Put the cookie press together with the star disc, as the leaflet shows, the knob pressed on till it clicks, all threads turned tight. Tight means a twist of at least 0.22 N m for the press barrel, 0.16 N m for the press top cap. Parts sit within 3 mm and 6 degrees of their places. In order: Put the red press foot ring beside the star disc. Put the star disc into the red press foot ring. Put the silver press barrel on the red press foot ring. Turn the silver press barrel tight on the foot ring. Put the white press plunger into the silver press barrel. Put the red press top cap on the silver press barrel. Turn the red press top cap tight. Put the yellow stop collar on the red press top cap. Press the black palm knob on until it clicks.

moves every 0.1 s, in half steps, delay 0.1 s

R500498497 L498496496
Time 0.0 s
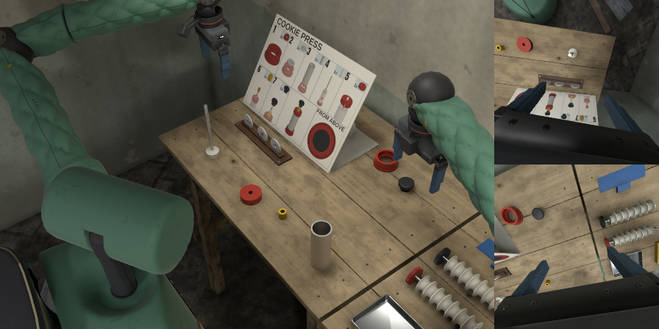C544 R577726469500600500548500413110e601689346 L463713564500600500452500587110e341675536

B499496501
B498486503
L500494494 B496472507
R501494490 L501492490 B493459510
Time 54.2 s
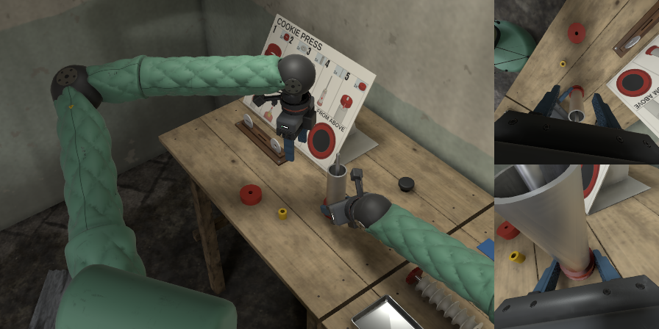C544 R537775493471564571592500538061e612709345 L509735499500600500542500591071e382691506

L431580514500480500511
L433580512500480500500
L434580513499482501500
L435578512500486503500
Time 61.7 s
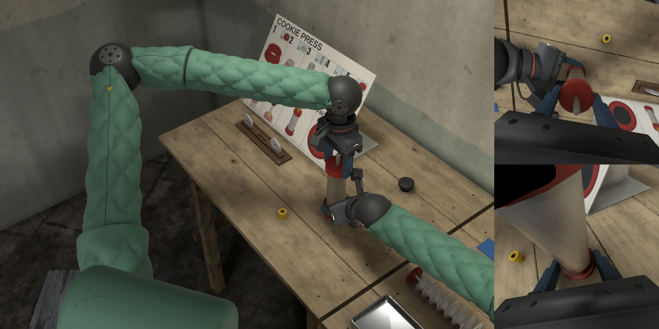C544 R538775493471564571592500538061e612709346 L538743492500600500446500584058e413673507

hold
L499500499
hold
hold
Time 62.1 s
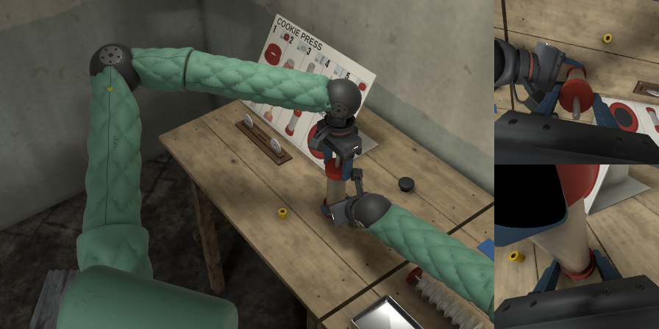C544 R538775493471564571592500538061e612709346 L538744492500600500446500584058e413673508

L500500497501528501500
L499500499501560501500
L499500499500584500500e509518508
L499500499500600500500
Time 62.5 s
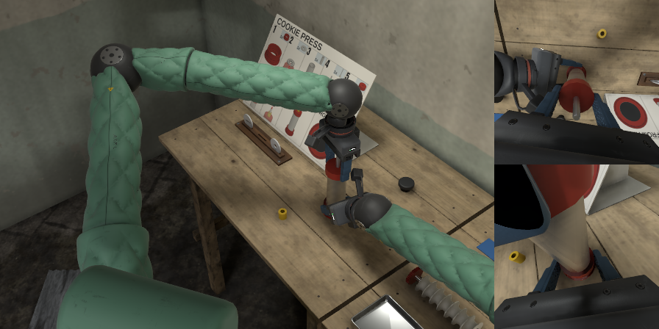C544 R538775493471564571592500538061e612709346 L538744492500600500472500596058e413675508

L499500499500610500500e510524509
L500500497501612501500
L500500497500610500500e510522509
L500500497500610500500
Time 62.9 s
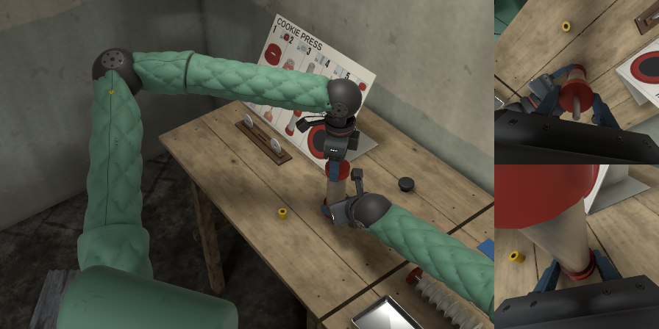C544 R538775493470564571592500538061e612709346 L538744492500600500549500587058e413678509

L499500499500610500500e512520508
L500500497501610501500
L500500497501608501500e513518506
L500498497500610500500
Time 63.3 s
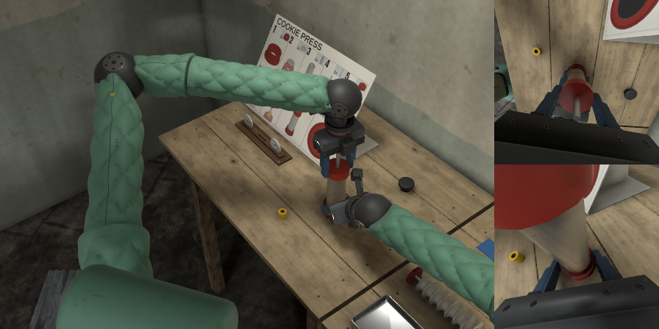C544 R538775493470564571592500538060e612709346 L538744492500600501599500515058e413681510

L500498497499610501500e510518507
L498498496501608501500
L498498496501608501500e512516505
L498498496500608503500
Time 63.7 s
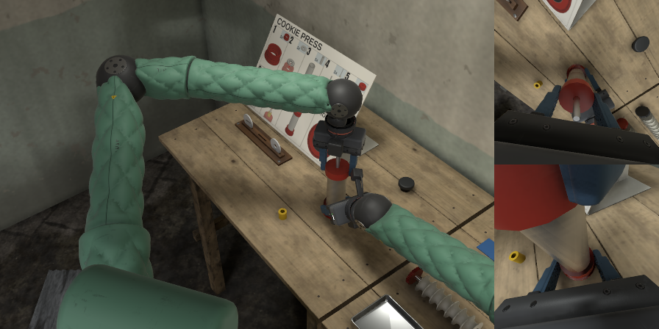C544 R538775493471564571592500538060e612709346 L538744492500600501584500446058e413684511

L500498497500602503500
L498498496501586501500e512478495
L498498496501562501500e512460489
L498498496501530501500
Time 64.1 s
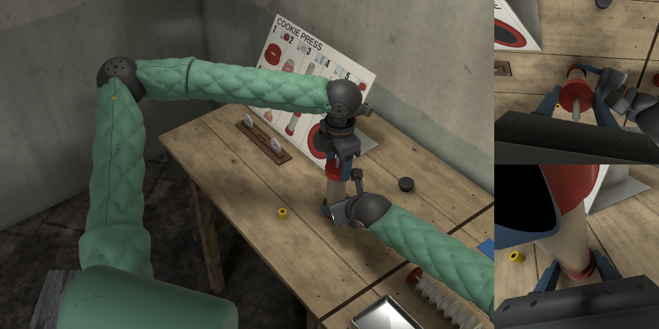C544 R537775493471564571592500538060e612709345 L538744492501600501531500405058e413680510

hold
hold
L499498499501500501511
hold
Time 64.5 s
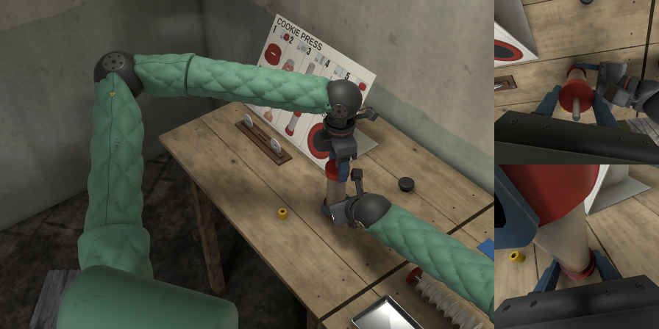C544 R537775493471564571592500538060e612709346 L538744492500600500522500403058e413679510

hold
hold
L498496496500498500500
L498496496500476500500
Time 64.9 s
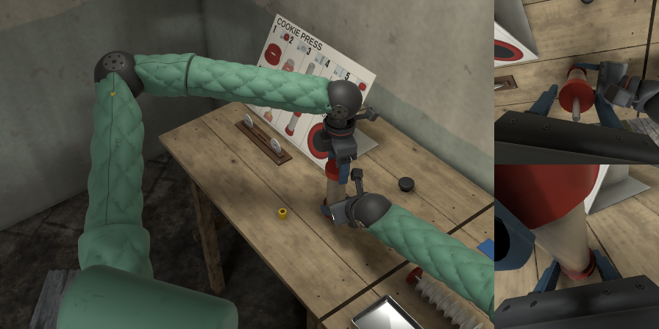C544 R538775493470564571592500538060e612709346 L538744492500600501522501403069e413679510

L500496497500448500500
L500496497500420500500
L500496497500404500500
L499496499500392500500e514488496
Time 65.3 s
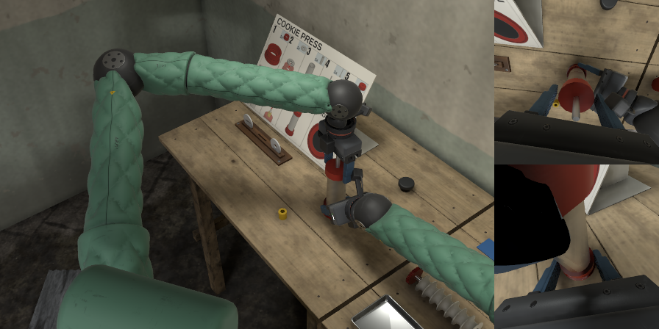C544 R538775493470564571592500538060e612709346 L538744492500600500563500422069e413676509

L500494497500390500500
L498498496500388500500e513490498
L498496496500392500500
L499496499500390500500
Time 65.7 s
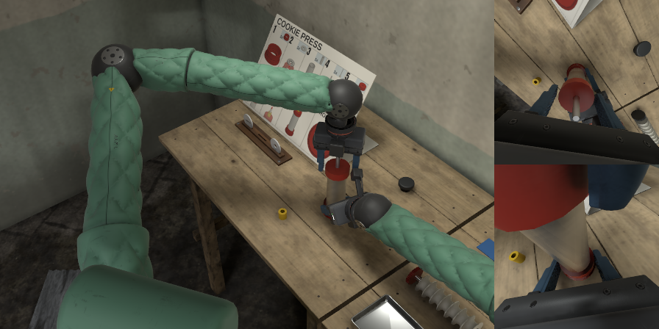C544 R538775493470564571592500538060e612709346 L538744492500600500600500503069e413673507

L500496497500392500500e512484495
L500496497500390500500
L500498497500390500500
L500496497500392500500e514482494
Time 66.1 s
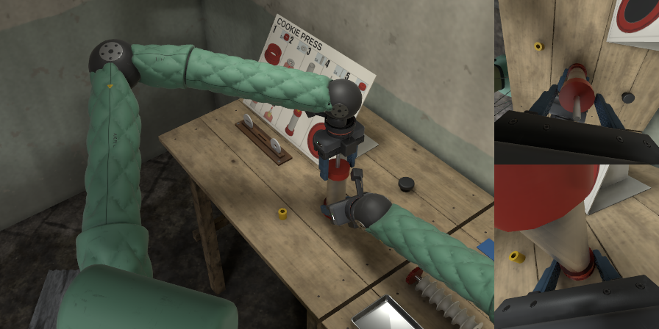C544 R538775493470564571592500538060e612709346 L538744492500600499573500568069e414668505

L498496496500390500500
L497496497500390500500
L500496497500390500500e517478491
L500496497500388500500
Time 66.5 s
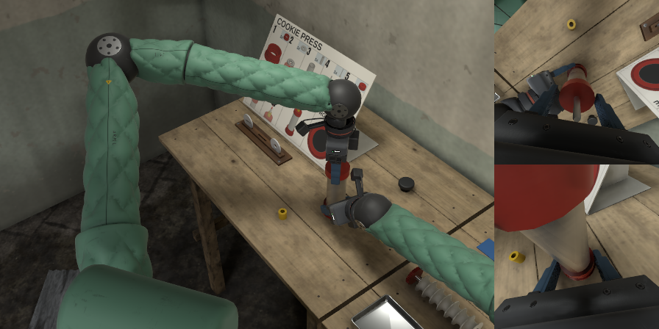C544 R538775493470564571592500538060e612709346 L538744492501600500500500600069e414662503

L499496499500392500500
L500496497500392500500e518474489
L500496497501386501500
L500496497501384501500
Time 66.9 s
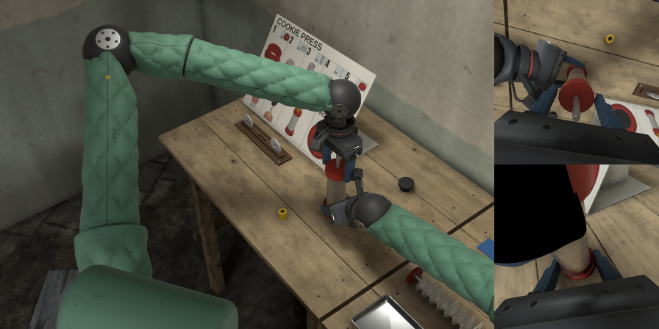C544 R538775493471564571592500538060e612709346 L538744492501600500427500568069e416655499

L498496496500384500500e525464482
L497496497500392500500
L499496499500418500500
L500496497501448499460
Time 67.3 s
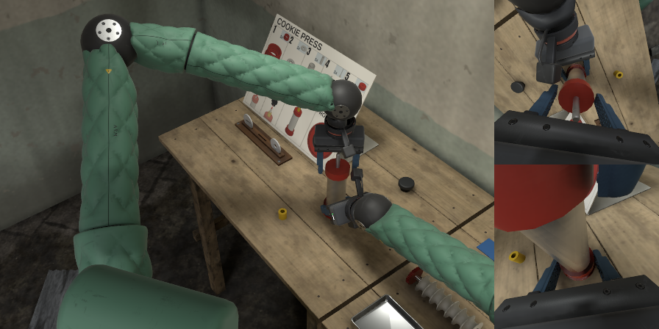C544 R538775493470564571592500538060e612709346 L538744492500600500400500493069e418647495

L500498497500478500460
L499496499500494500460
L499496499500500500460
L498496496501506501490
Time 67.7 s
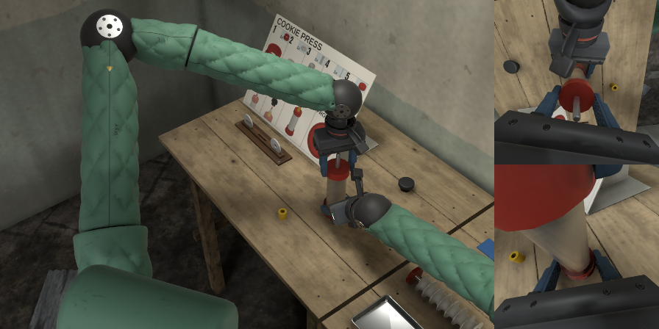C544 R538775493470564571592500538060e612709346 L538744492500600500403500477058e418646494

L498496496501528501490
L500496497500556500490
L499498499500584500500e501546528
L499496499501604501500
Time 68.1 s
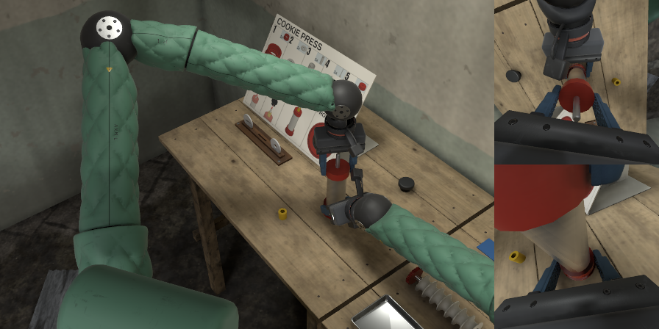C544 R538775493470564571592501538060e612709346 L538744492500600500400500506058e417650497

L500496497500612500500
L500496497500614500500
L498496496501614501500
L498496496501614501500e507542522
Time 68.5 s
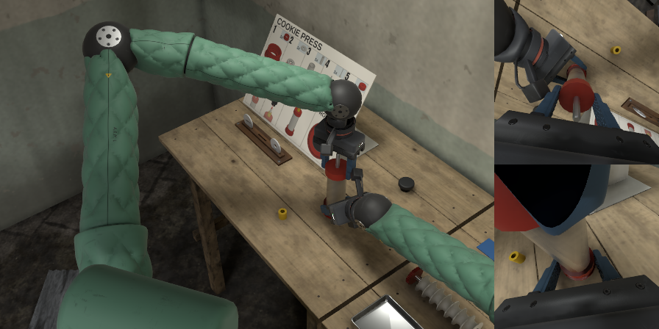C544 R538775493470564571592501538060e612709346 L538744492500600500438500578058e415658501

L500498497499612501500
L499498499499612501500
L498496496501614501500
L498496496501612501500e511530515
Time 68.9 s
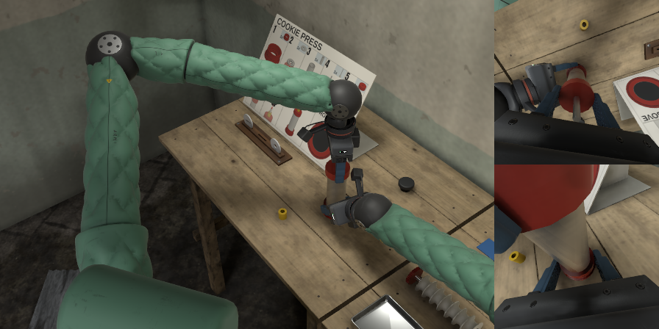C544 R538775493471564571592500538060e612709346 L538744492500600500518500598058e414665504

L500498497500612503500
L499498499500610503500
L497498497501612501500e509526511
L497498497501612501500
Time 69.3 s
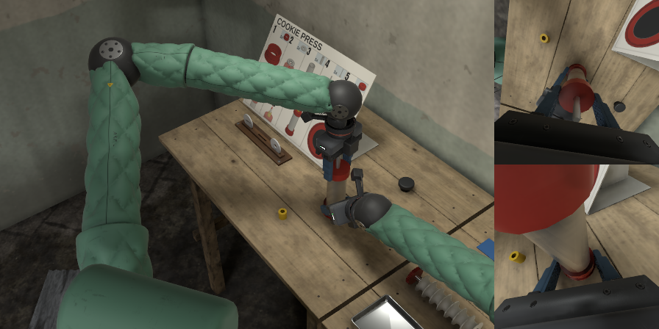C544 R538775493471564571592500538060e612709346 L538745492500600500590500544058e413670507

L500498497500614503500e513526512
L500498497500614503500
L500498497500614503500
L497498497501614501500e512522508
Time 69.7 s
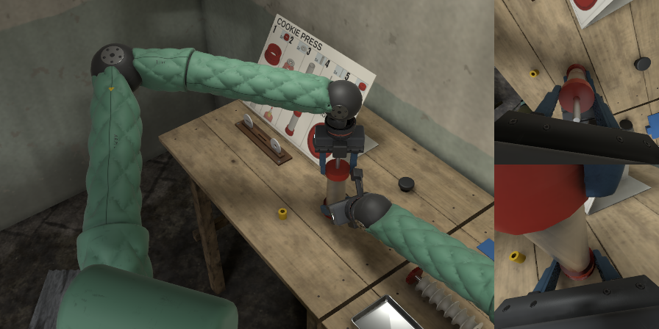C544 R537775493470564571592501538060e612709346 L538745492500600500596500471058e413674508

L497498497501612501500
L497498497500608503500
L500498497500594503500e512516508
L500496497501572501500
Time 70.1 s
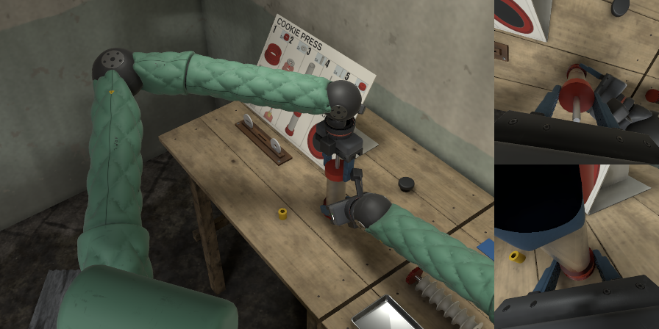C544 R537775493470564571592500538060e612709346 L538745492500600500545500411058e413678509

L497496497501542501500
hold
hold
hold
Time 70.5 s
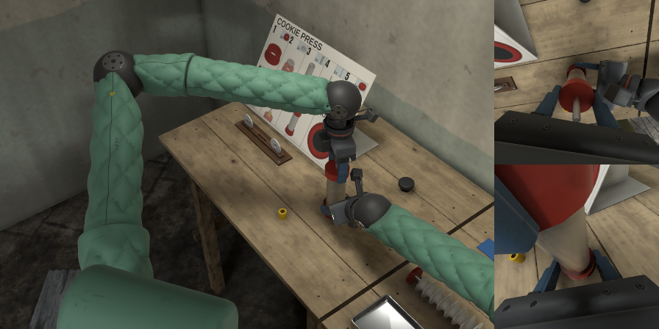C544 R537775493471564571592500538060e612709346 L538745492500600500520500402058e413679510

L500496497501500501511
hold
hold
hold
hold
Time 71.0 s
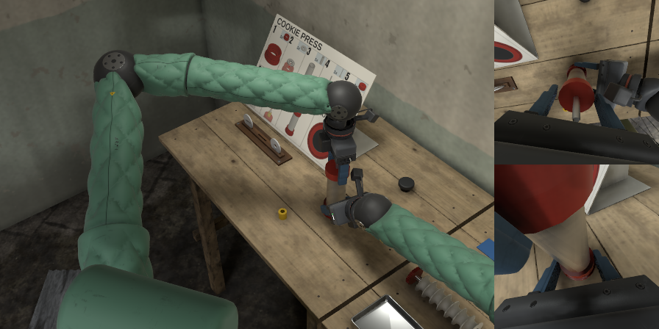C544 R538775493470564571592501538060e612709346 L538745492500600501520501402069e413679510

hold
L499496499500484500500
L499496499500456500500
L498496496500434500500e514470491
L498498496500424500500
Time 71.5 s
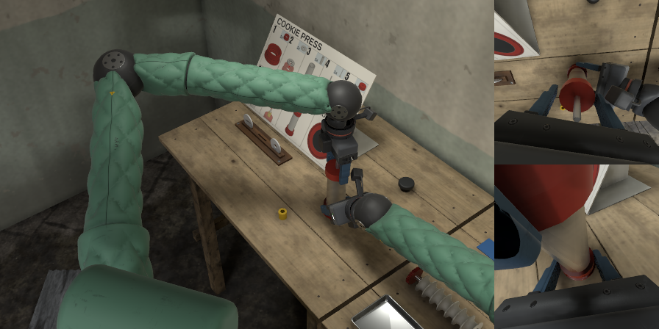C544 R538775493470564571592501538060e612709345 L538745492500600500540501409069e413676509

L500496497500420500500
L500498497500410500500
L500496497500398500500
L500496497500392500500
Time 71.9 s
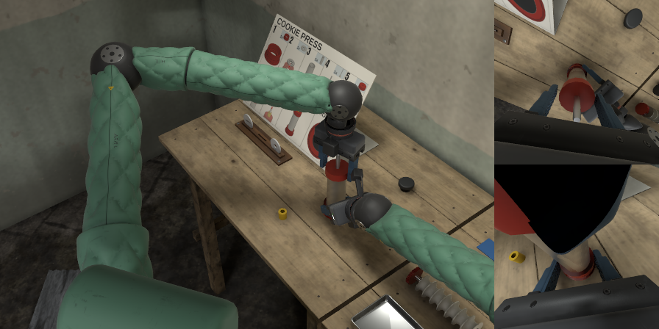C544 R538775493470564571592501538060e612709346 L538745492499600500588500452069e414670506

L500496497500390500500e514482494
L500496497500390500500
L500496497500390500500
L498496496500390500500e515480492
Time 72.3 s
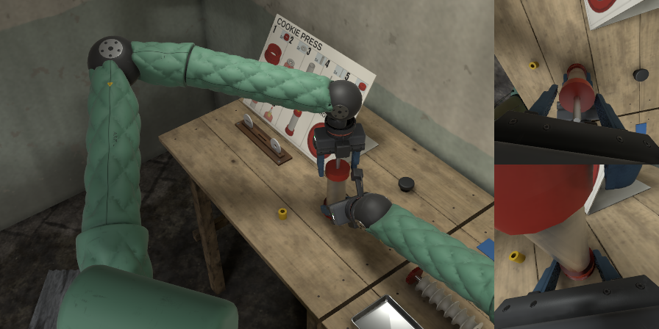C544 R538775493470564571592501538060e612709346 L538745492500600499595500531069e414665504

L498496496500390500500
L499496499500390500500
L499496499500390500500
L500496497500392500500e521476489
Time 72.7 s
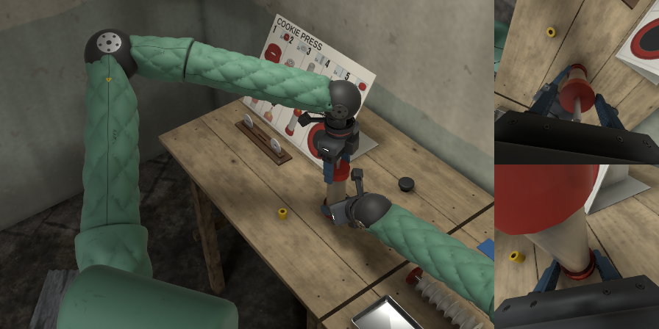C544 R538775493470564571592501538060e612709346 L538745492501600499542500591069e415659501

L500496497500398500500
L500496497500402500500e517490496
L500496497500398500500
L500498497500390500500e523476489
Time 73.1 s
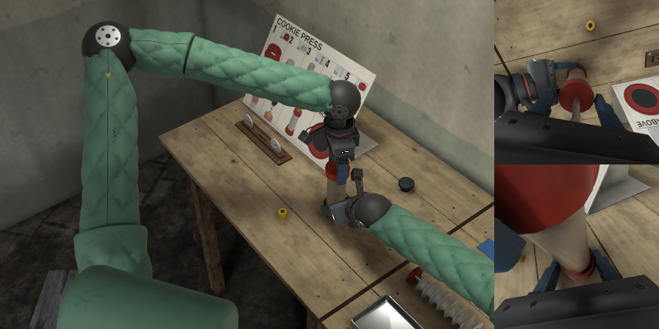C544 R538775493470564571592501538060e612709346 L538745492501600500468501595069e416654499

L500496497501384501500
L498496496501386501500
L498494496500386500500
L499496499500388500500
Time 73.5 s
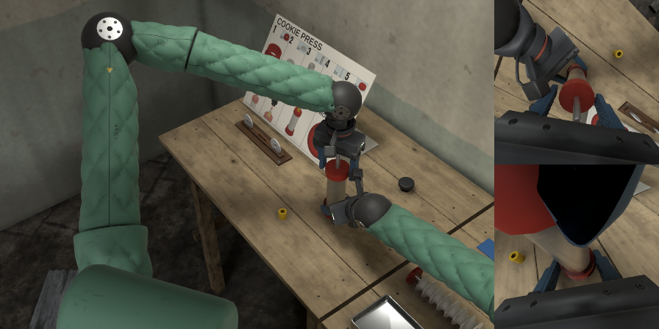C544 R538775493470564571592501538060e612709346 L538745492500600501407500537069e419644493

L499496499500410500500e525482487
L500496497500444500460
L499498499500472500460e514506505
L499496499501492499460
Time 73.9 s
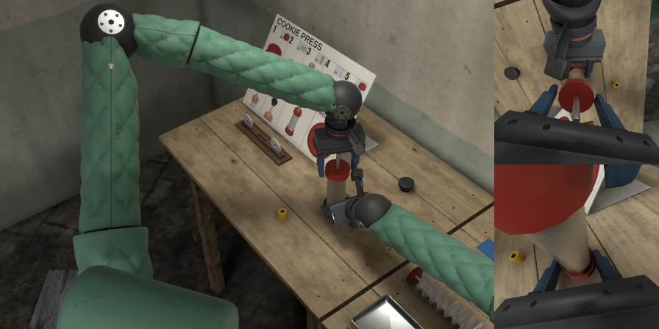C544 R538775493470564571592501538060e612709346 L538745492500600500402500481066e421640490

L498496496500500500490
L500496497501502501490
L500496497501522501490
L500496497500548500500
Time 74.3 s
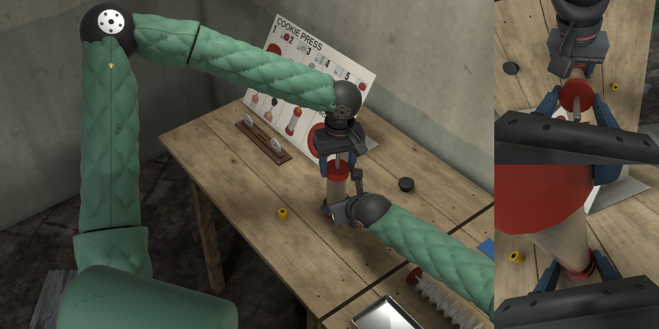C544 R538775493470564571592501538060e612709346 L538745492499600501402500482058e420641491

L497496497500576500500
L497496497500596500500
L498496496500604500500
L500498497499606501500
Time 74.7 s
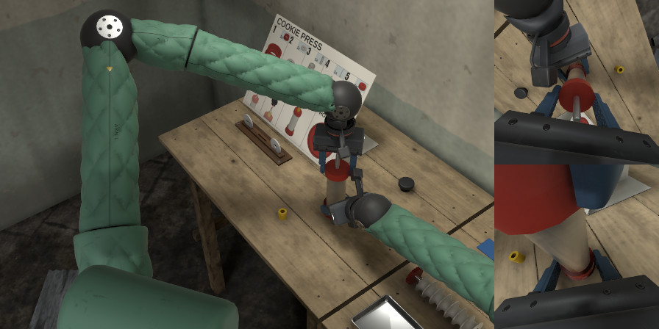C544 R537775493471564571592500538060e612709346 L538745492500600501409500541058e417649496

L500498497500608503500
L500496497499606501500
L498496496500608500500
L498496496500610500500e507542522
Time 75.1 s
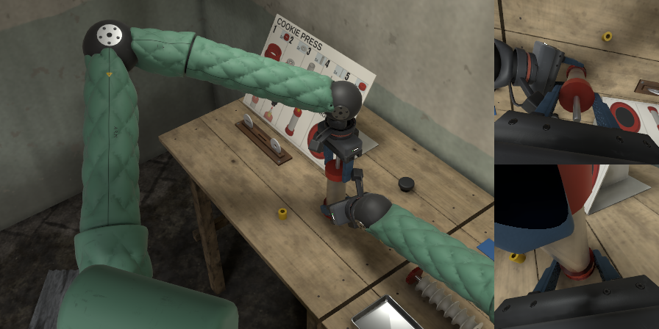C544 R538775493470564571592501538060e612709346 L538745492500600500465500594058e415657500

L498496496500608503500
L500496497500606503500
L500496497500608503500e511534518
L497496497500606503500
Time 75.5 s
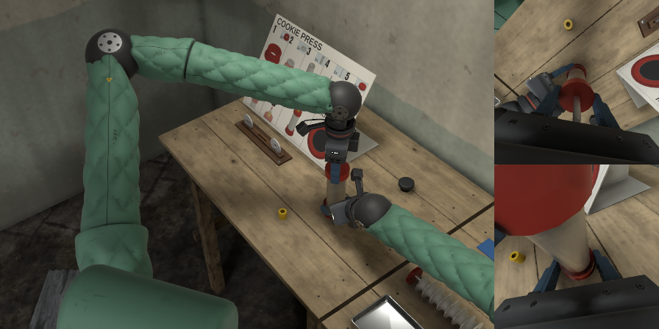C544 R538775493470564571592501538060e612709346 L538745492500600501545499589058e414664504

L497496497499604501500
L498496496500606503500
L498496496500608503500e513526512
L498496496500608503500
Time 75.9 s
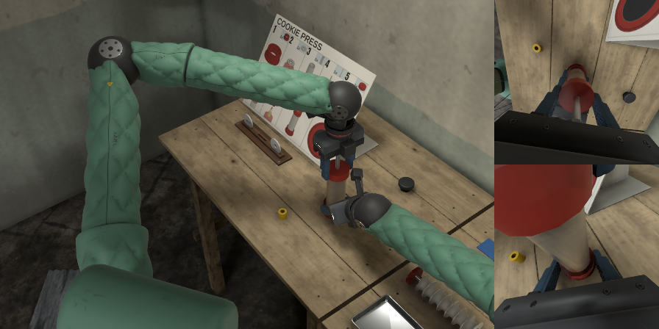C544 R537775493470564571592501538060e612709345 L538745492500600501595500531058e414669506

L499496499499608501500
L499496499500608503500e512524511
L497496497500606503500
L498496496500608503500
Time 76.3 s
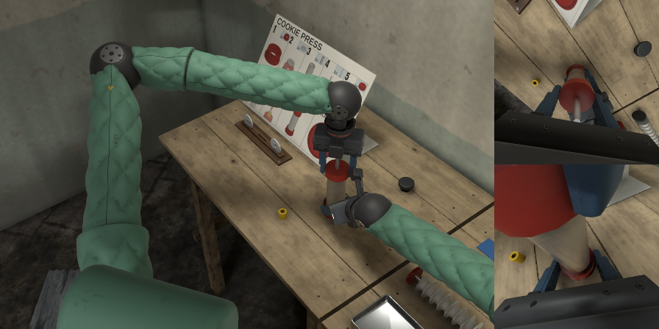C544 R537775493470564571592501538060e612709346 L538745492500600500588500453058e413674508

L498496496500594503500
L497496497500574503500e512516508
L499496499501546501500
L499496499501520501500
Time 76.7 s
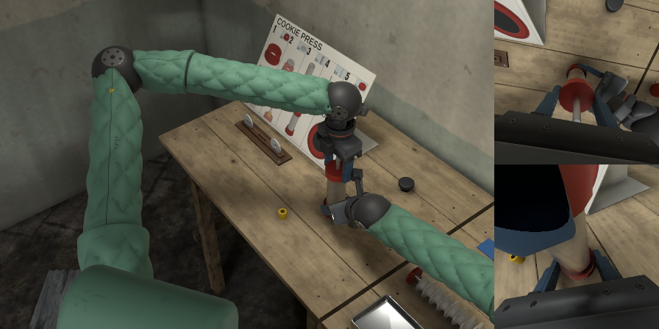C544 R538775493472564572593500536061e612709346 L538745492500600500546500411058e413676509

hold
hold
L498496496500506500511
hold
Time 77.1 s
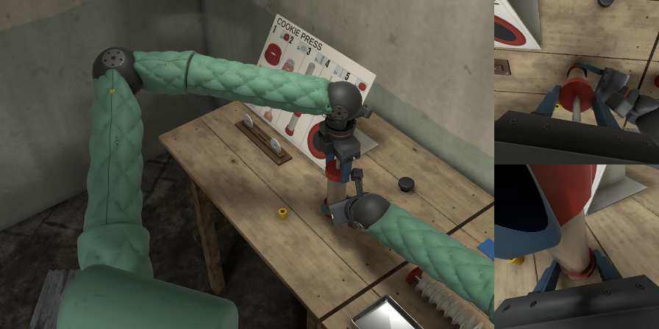C544 R538775493472564572593500536061e612709346 L538745492500600500543500410058e413676509

hold
hold
L500492497
L500482497
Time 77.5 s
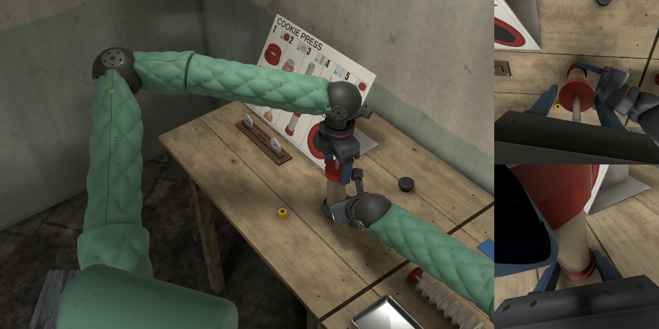C544 R538775493470564571592501538061e612709346 L538745492500600500541500409069e413676509

L500466497
L497448497
L490442496
L474450493
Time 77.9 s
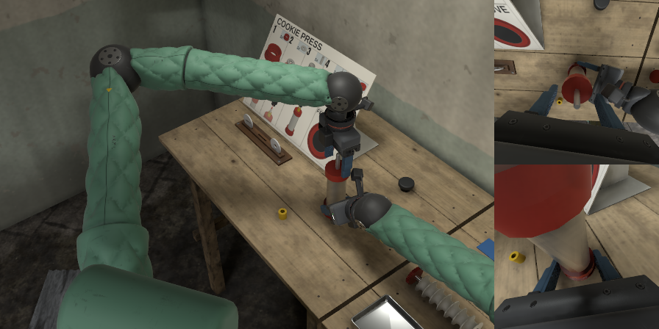C544 R538775493470564571592501538061e612709346 L537736492500600500541500409069e411673507

L454472491501500501495
L437498489e451532504
L430526488500498500491
L433552488499492499500
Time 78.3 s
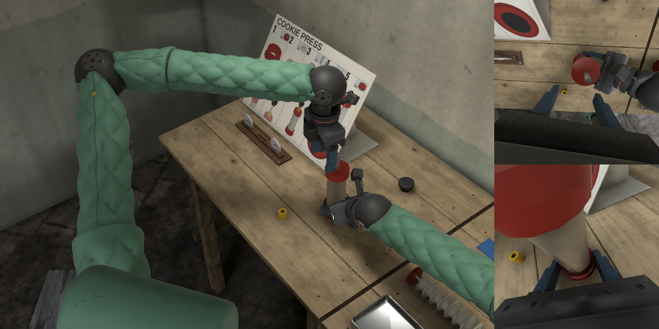C544 R538775493470564571592501538061e612709346 L525736490500600501541501409057e400679507

L438568488499488499493
L443580489499488501500
L446582489499492501500e462558503
L447586490e460562502
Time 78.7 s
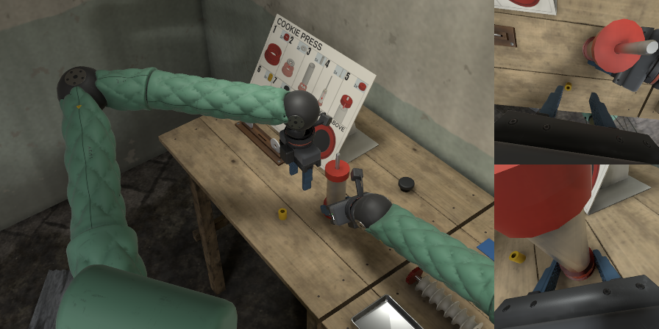C544 R538775493470564571592501538061e612709345 L512753488500600500548500412050e388691508

L454578491e465552500
L464558492e474536499
L477536493501500501497e489522501
L486522495501500501497
